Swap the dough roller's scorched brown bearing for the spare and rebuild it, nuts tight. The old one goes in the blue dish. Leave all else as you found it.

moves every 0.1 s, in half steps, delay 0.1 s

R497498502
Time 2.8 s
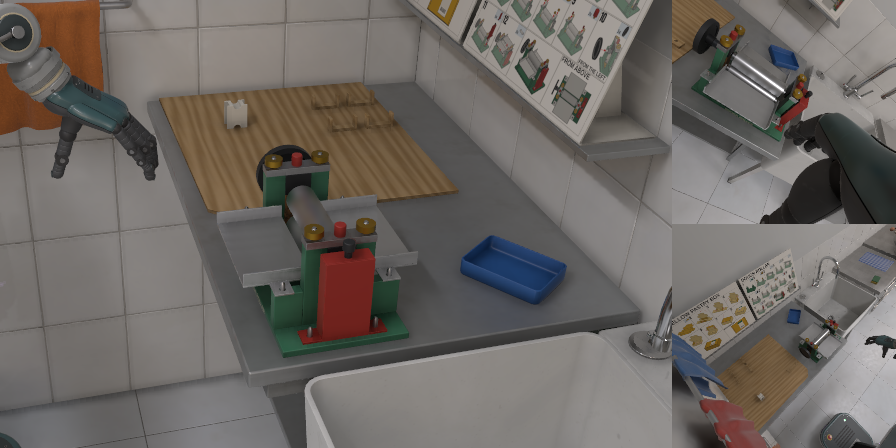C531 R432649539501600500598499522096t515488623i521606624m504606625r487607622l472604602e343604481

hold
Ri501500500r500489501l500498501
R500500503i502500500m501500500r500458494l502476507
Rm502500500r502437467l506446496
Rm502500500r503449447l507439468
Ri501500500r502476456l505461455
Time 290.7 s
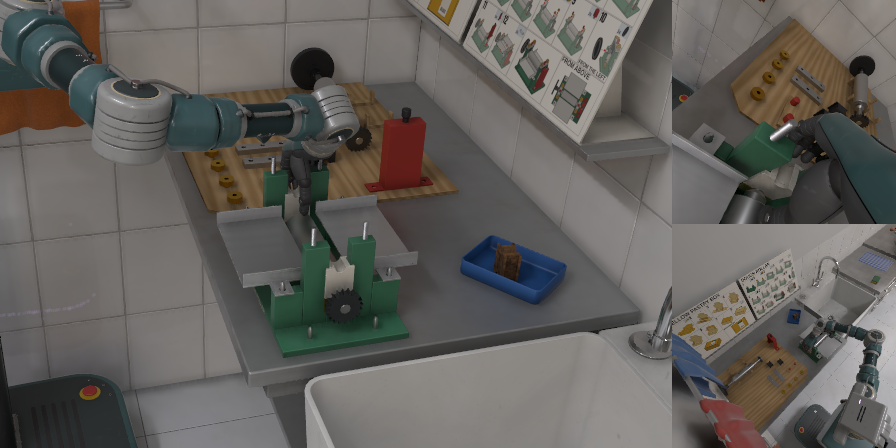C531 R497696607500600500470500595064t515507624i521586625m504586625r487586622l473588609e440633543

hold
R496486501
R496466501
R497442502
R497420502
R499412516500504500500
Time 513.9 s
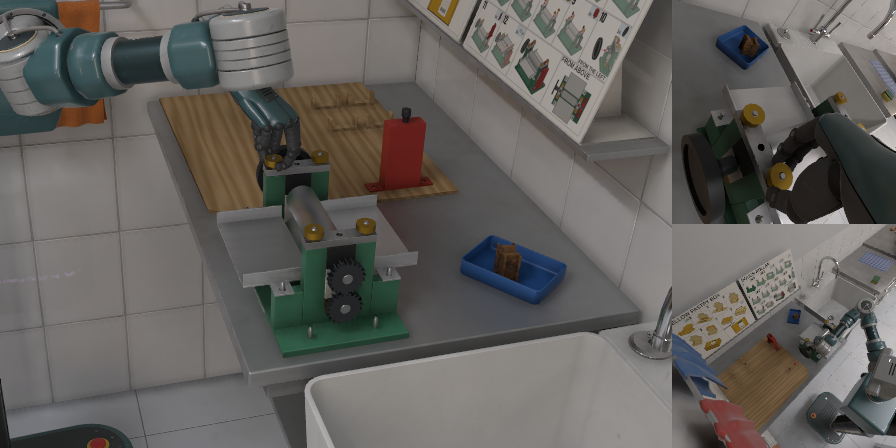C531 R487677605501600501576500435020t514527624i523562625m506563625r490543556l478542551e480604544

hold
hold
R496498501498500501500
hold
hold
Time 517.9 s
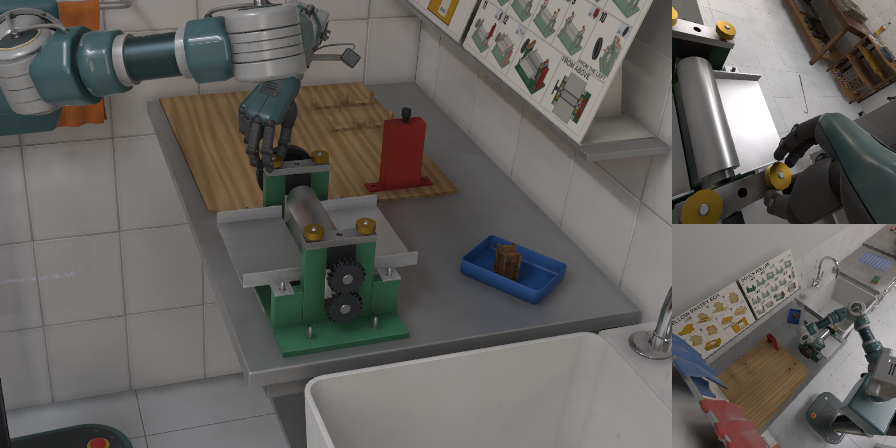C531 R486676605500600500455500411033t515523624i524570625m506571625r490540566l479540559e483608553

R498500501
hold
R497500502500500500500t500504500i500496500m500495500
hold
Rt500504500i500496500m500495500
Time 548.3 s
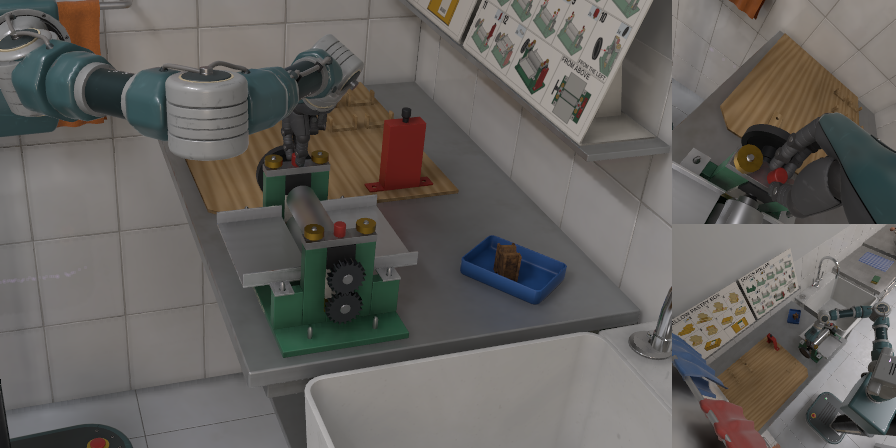C531 R496676608500600500470500595008t514533625i523556626m505556625r490543556l478542551e468617516

Rt502512496i499493497m500494497
Rt500500499i500499500m500499500
Rt500499500i500501500m500501500
Rt500499500i499502500m500502500
Rt500499500i499502500m500503500
Rt500499500i500503500m500503500
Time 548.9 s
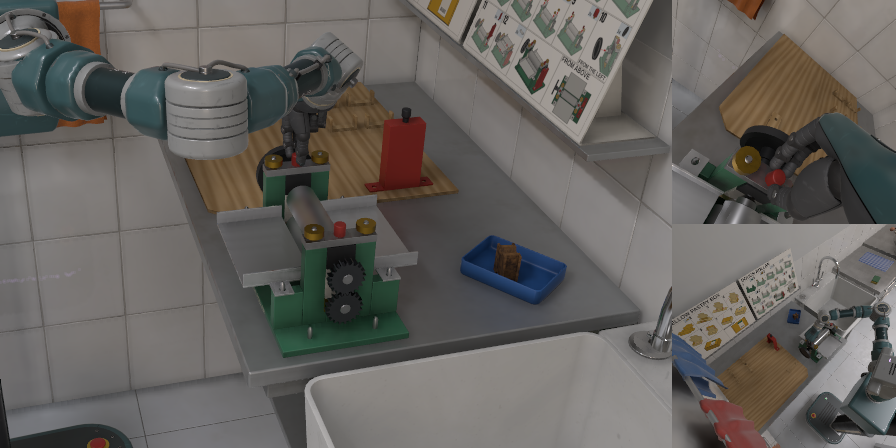C531 R496675608501600500470500595013t513530625i523558626m505558625r490543556l478542551e468617516

Rt501493500i500510500m500509500r500500503l500499503
Rt501489500i500514500m500513500r500499504
Rt501485500i500517499m501517500r500498507l501498506
Rt501484500i500517499m501518500
Rt501483500i501517500m501518500r500500503l500500503
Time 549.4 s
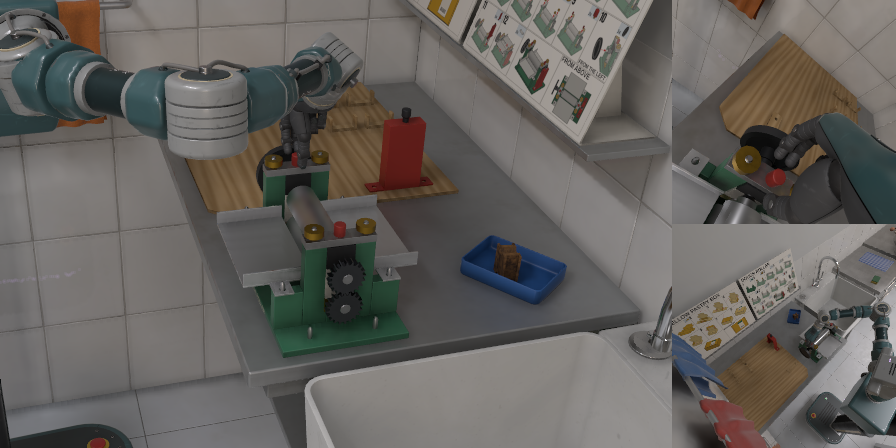C531 R496675608500600500470500595043t514517625i523575626m506574626r490541562l478540556e468617516

Rt500482500i500518500m500518500r500500502l500500502
Rt500486500i500514500m500514500r500500502l500500502
Rt500493499
Rr500500502
hold
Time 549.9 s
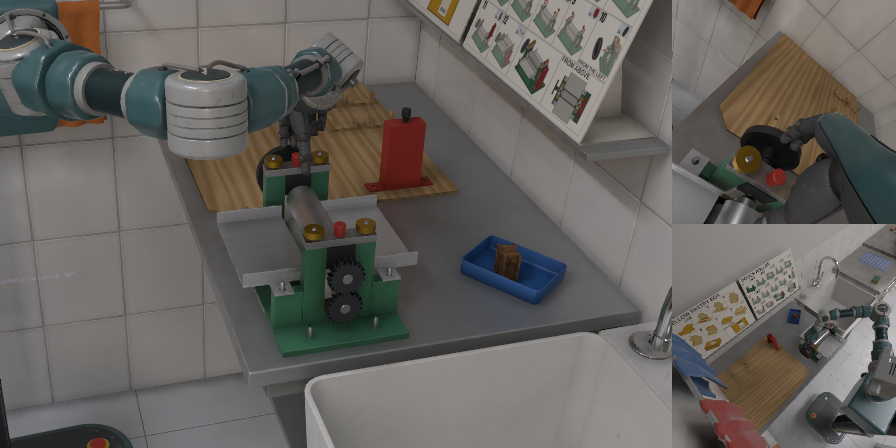C531 R496675608500600500470500595085t515496625i523597626m506597626r490541565l478539559e468617516

hold
hold
R497488500
R497470500e496486498
R508460514500510500500
R525462536500526500500
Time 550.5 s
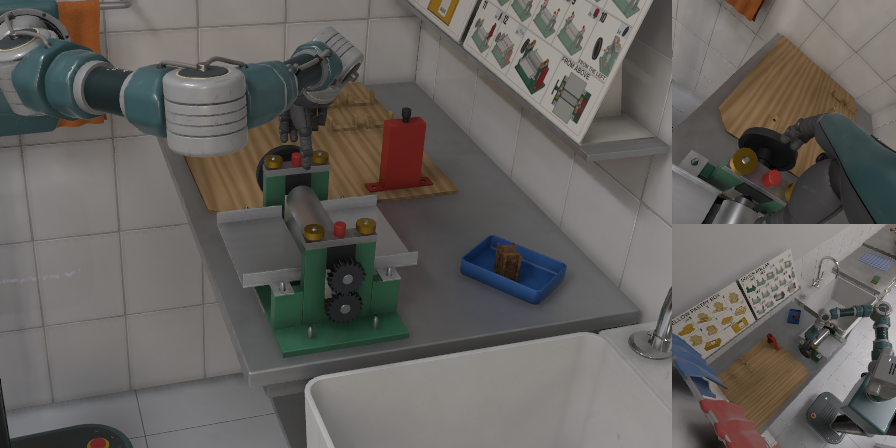C531 R497672608500600500470500595085t515497624i523597626m506597626r490541566l478539559e467616515

R549472560499546498500
R568484581499562498500e530462558
R577494592500572500500e533452575
R579500595502576499500e533446591
R579502595500576497500
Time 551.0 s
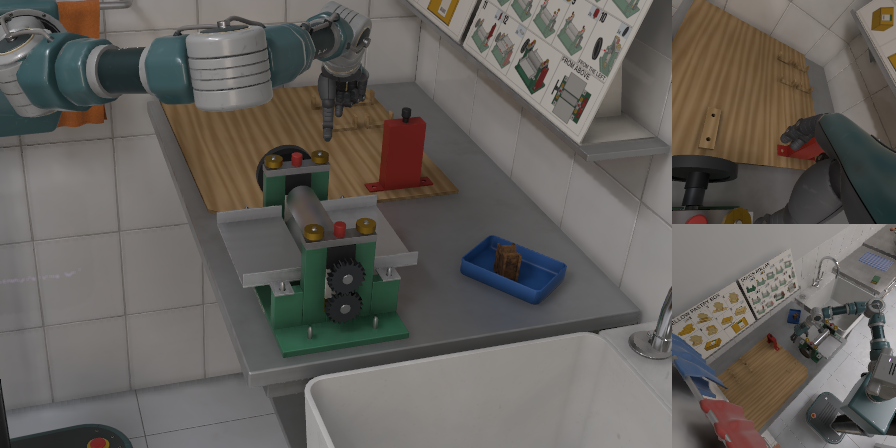C531 R512667626500600499518501598085t515496624i523597626m506597626r490541566l478539559e473607528

R579502595500574497500
R580502597500574497500e525470627
R582502596500576497500e525492633
R581504594500574497500e520510636
R577508589500572497500
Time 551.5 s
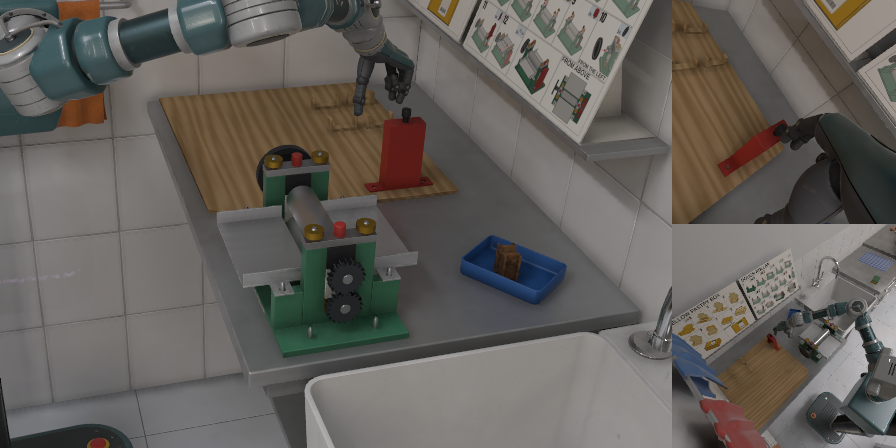C531 R534667650499600500575501566085t515496624i523597626m506597626r490541566l478540559e480597558

R562514576500560497500
R544520557500544497500e502542597
R525528532500526497500e507552555
R509538511e512552521
R501532502e509538505
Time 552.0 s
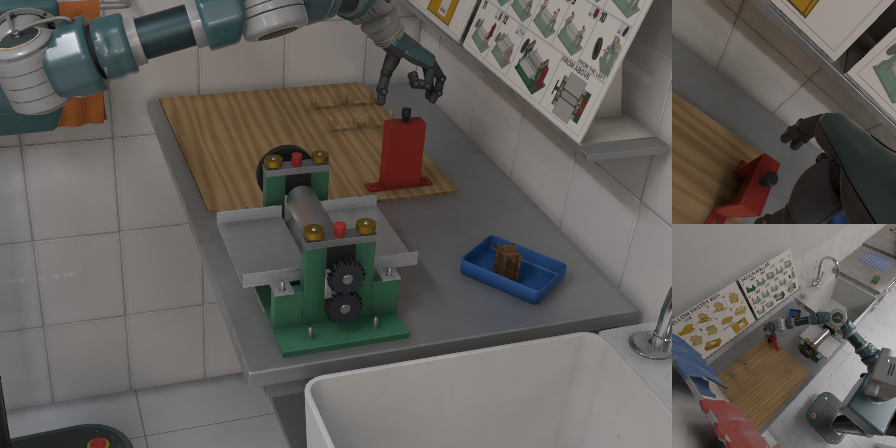C531 R546672665500600500595500532085t515496624i523597626m506597626r490541566l478540559e482605584

Re505520504
hold
R496500501
hold
R497508500500502500500
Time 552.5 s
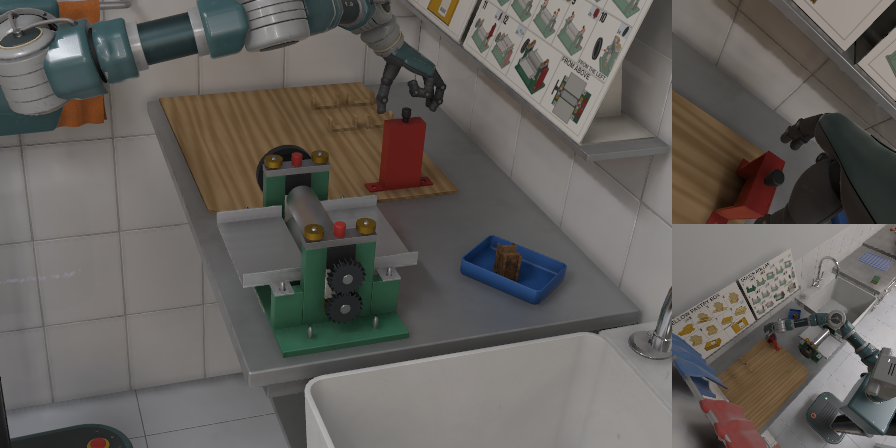C531 R546676665501600500595499532085t515496624i523597626m506597626r490541566l478540559e483609585

R498520501
R498532501499502498500
R498540501e507540502
R498538501e507542499
R497536500
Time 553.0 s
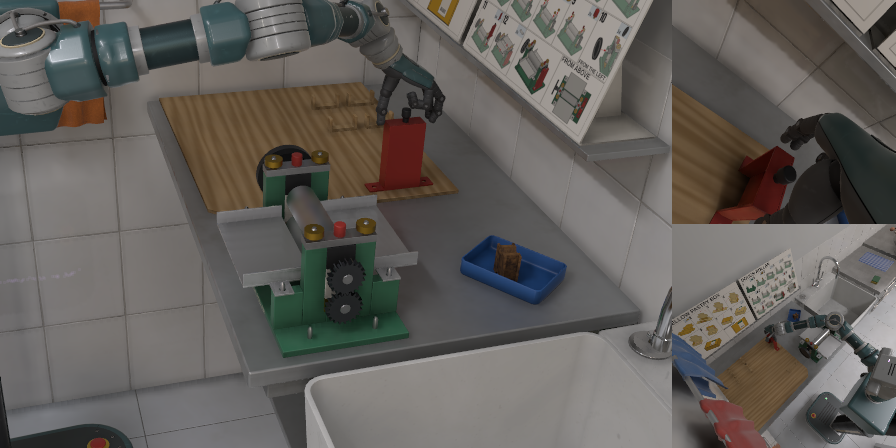C531 R547683665501600500595499531085t515496624i523597626m506597626r490541566l478540559e484613585

R496524501
R496512501
hold
hold
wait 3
R496498501
